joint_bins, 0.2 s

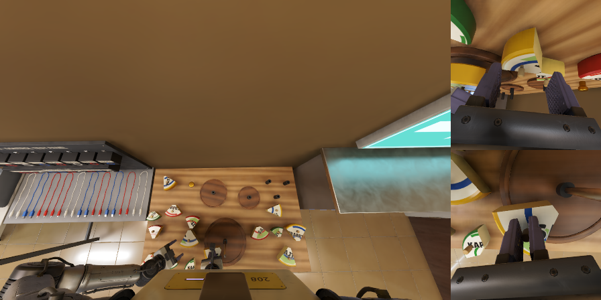R joints -21 7 -78 84 -39 -69 -101, -11 65 975, 31 6 -95, 18 -98 0, 12. L joints -3 54 -97 97 -60 -31 87, 16 256 963, 28 -41 -87, 82 57 0, 64. Torso joints 755. Base. Head 0 69. Camera 216 0 1878, 36 0 -93, 0 -100 0

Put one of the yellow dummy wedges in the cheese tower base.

131 130 130 124 131 134 129 1 128 128 128 128 128 128 128 174 128 128 128 128 128 128
